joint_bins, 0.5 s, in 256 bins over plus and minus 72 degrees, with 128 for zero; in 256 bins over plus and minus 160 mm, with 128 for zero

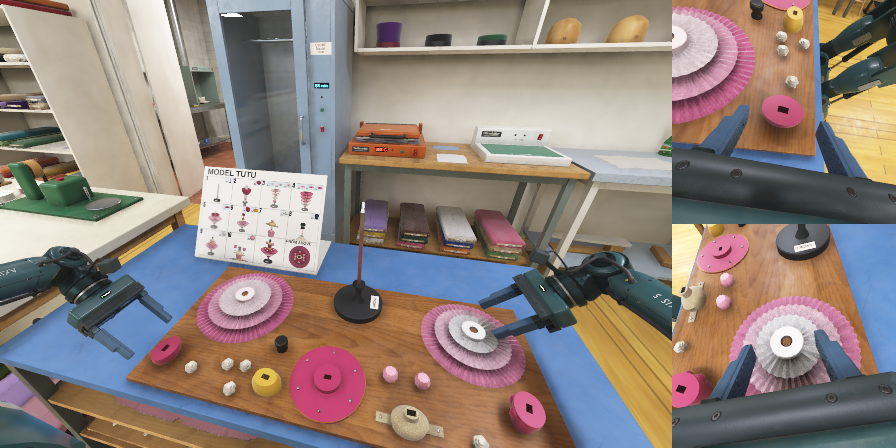R joints 72 29 -74 41 -55 85 -95, 586 -165 89, -14 75 -65, 98 17 0, 68. L joints 58 84 -83 63 -37 91 -121, 346 501 71, 1 -76 -65, -100 -1 1, 78. Torso joints 392. Base. Camera 115 28 527, 83 27 -48, 30 -95 0

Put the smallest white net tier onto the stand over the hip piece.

128 128 128 128 128 128 128 158 133 123 115 132 129 121 123 181 128 128 128 128
